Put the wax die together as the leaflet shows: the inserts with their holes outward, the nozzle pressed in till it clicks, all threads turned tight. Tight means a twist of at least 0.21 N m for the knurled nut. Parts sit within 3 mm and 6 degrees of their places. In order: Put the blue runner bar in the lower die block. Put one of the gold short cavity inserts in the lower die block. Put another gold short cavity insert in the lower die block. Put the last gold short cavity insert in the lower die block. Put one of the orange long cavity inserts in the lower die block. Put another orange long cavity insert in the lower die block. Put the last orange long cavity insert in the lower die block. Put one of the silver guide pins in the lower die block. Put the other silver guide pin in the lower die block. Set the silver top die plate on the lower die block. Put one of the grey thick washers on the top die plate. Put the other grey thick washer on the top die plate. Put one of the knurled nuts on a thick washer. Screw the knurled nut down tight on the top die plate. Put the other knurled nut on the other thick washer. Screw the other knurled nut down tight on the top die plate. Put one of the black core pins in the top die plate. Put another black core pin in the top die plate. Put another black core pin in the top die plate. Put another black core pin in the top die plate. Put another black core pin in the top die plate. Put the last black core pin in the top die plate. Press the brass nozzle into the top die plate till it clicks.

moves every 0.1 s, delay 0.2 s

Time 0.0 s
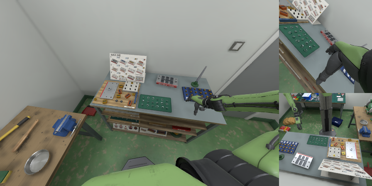C549 R593647340500600500486500599096t515488623i521606624m504606625r487607622e613540275

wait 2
Ri501500500r500489501
Ri502500500m501500500r500458494
Rm502500500r502436467
Rm502500500r503448447
Ri501500500r502476456
Rr501496478
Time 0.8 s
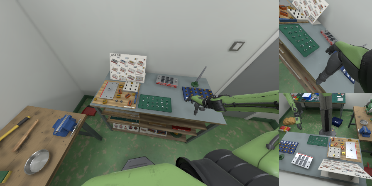C549 R593647340500600500486500599096t515488623i523605624m505606625r488551604e613540275

Rr500499493
Rt500501500i500499500m500499500r500500495
R497498501500498500500t500509501i500488501m500491500
R493496501500495501500t500511501i500485501m500488500
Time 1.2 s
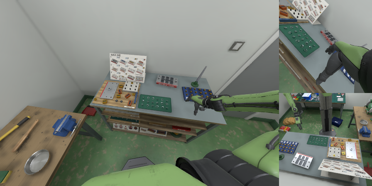C549 R593647340500600500486500599096t515488623i524605624m506606625r490539569e613540275

R488494502499491502500t500515501i500487500m500488500
R484492502499487502500t500512500i500489500m500488500
R482489503499485502500t500513500i500488500m500488500
R479486503499483503500t500514500i500487500m500488500
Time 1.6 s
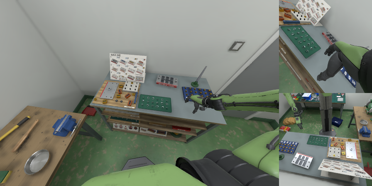C549 R589645340498600499477500597075t515501624i524590625m506594625r490540566e612539276

R478485502499482503500t500513500i500488500m500488500
R477483501500481503500t500511500i500488500m500488500
R477482500500481503500t500509500i500495500m500488500
R478481500500481503500t500508500i500495500m500495500
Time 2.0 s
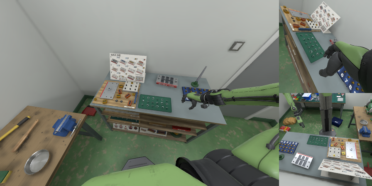C549 R581640341495600497454500589045t515517624i524575625m506579625r490540566e610535279

R478479499500481503500t500502500i500497500m500495500
R477478498500481503500t500503500m500496500
R476476497500481503500t500505499i500497499m500495499r500500499
R475474496500481503500t502519495i499491498m500490497r500500497
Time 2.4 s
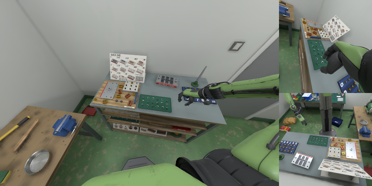C549 R571632341492600496432498573029t515524624i524568625m506570625r490540566e608529282

R474472495499481503500t500505499i500497499m500497499r500500499
R473469493499481503500t500496501i500502501m500502501r500500501
R470465492499482502500
R468460489499482502500
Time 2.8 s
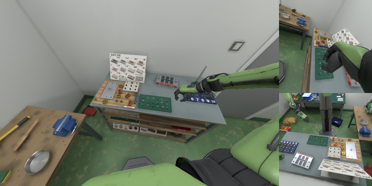C549 R561621340490599493415495552012t516535622i523562624m506562624r490540565e603521286

R467457487498484501500
R469456485498487500500
R471456485498490499500
R473456484498493499500
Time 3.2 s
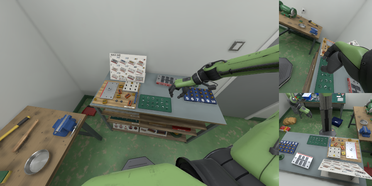C549 R548605335491599489405494531025t515527624i523567626m506567625r490540566e595508287

R477461484498496498500
R482466485499498498500
R487473487499499498500
R491482490
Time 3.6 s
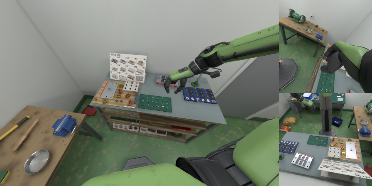C549 R538586329495599486402498522025t515527624i523567626m506567625r490540566e588495281

R495490494500500499500
hold
hold
hold
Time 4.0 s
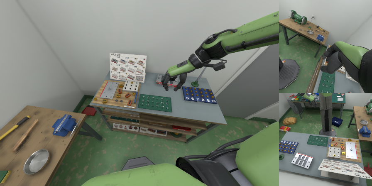C549 R535580325497599486402500521025t515527624i523567626m506567625r490540566e586491278

B500500505
B500500517
B500500535
B500500551
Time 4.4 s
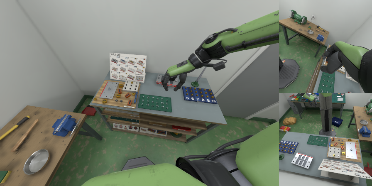C549 R535580326497599486402500521025t515527624i523567626m506567625r490540566e586491279

R498500501 B500500563
B500500571
B500500574
R500499499500499500500 B500500571
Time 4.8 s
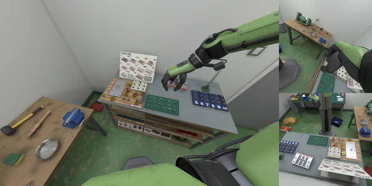C549 R534580325497599486402500522025t515527624i523567626m506567625r490540566e585491280

B500500563
R500500499500500500500 B500500552
B500500538
B500500521
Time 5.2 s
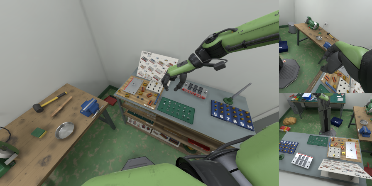C549 R535580325497599485402500521025t515527624i523567626m506567625r490540566e586491279

R501500500 B503500506
B512500499
B524500498
B536500499
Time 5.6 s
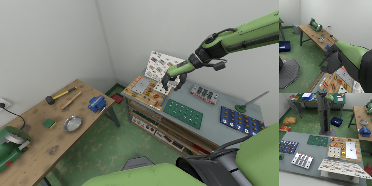C549 R535580326497599486402500521025t515527624i523567626m506567625r490540566e586491279

B547500499
B556500500
B562500500
B567500500
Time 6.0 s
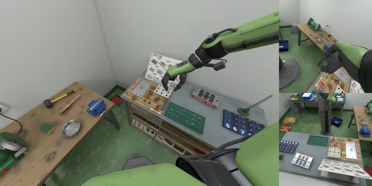C549 R535580326497599486402500521025t515527624i523567626m506567625r490540566e586491281

B570500500
B570500500
B567500500
B563500500
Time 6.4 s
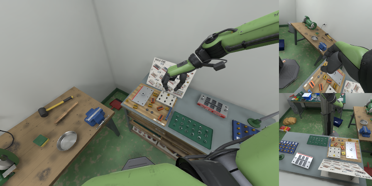C549 R535580326497599486402500521025t515527624i523567626m506567625r490540566e586491282

B557500500
B548500500
B537500500
B525500500
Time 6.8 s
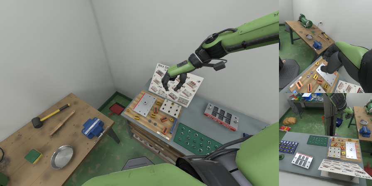C549 R535580325497599485402500521025t515527624i523567626m506567625r490540566e586491279

B514500500
B504500495
B500500482
B499500463
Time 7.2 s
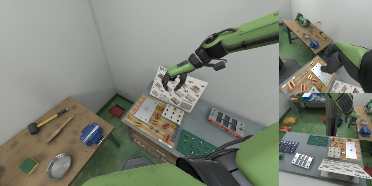C549 R535580325497599485402500521025t515527624i523567626m506567625r490540566e587491277

R501499499 B500500446
B500500435
B500500430
B500500430
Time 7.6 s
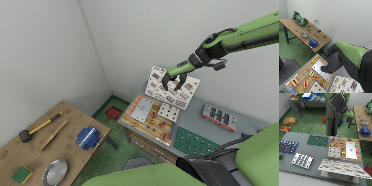C549 R535580325497599485402500521025t515527624i523567626m506567625r490540566e588491276

B500500436
B500500447
B500500463
B500500482
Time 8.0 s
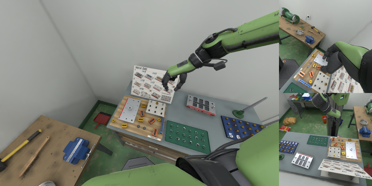C549 R535580326497599486402500521025t515527624i523567626m506567625r490540566e587491276

hold
hold
hold
hold
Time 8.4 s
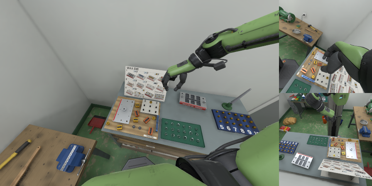C549 R535580326497599485402500521025t515527624i523567626m506567625r490540566e586491278

R500500499
hold
hold
hold
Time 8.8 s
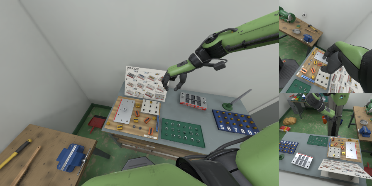C549 R535580325497599485402500521025t515527624i523567626m506567625r490540566e586491278

R499501500
R500504500e500505500
R500509500e500509500
R500513500e500514500
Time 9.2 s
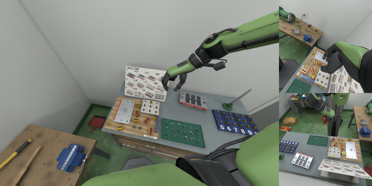C549 R535580325497599486402500521025t515527624i523567626m506567625r490540566e586491278

R500516500e500517500
R500520500e500520500
R500523500e500522501
R500527500e500524502
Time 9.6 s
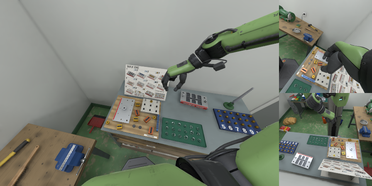C549 R535580325497599485402500521025t515527624i523567626m506567625r490540566e586492278

R500527500e500524502
R500524500e500523501
R499521500e500521499
R499520499e500521499
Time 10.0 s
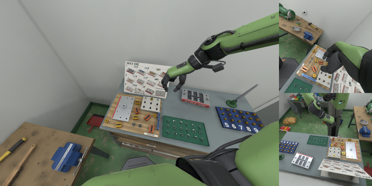C549 R535582325497599485402500521025t515527624i523567626m506567625r490540566e587493279

R499521499e500521500
R500521500e500521500
R500522500e500522500
R500523500e500523500
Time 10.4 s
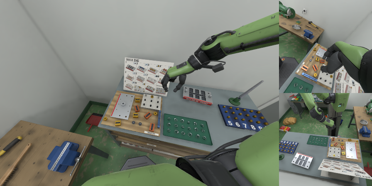C549 R535582325497599486402500521025t515527624i523567626m506567625r490540566e587493279

R500522500e500522500
R500520500e500521500
R500519500e500520499
R500520500e500521499
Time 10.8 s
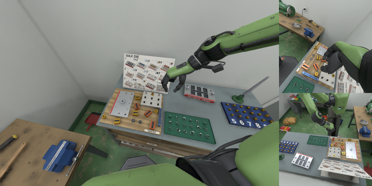C549 R535582325497599485402500521025t515527624i523567626m506567625r490540566e587493279

R500522500e500522500
R500522500e500522500
R500522500e500522500
R500522500e500522500
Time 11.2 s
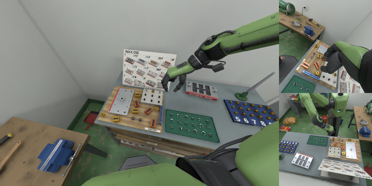C549 R535581325497599485402500521025t515527624i523567626m506567625r490540566e587493279

R499522500e500522500
R499522500e500522500
R500521500e500522500
R500522500e500522500
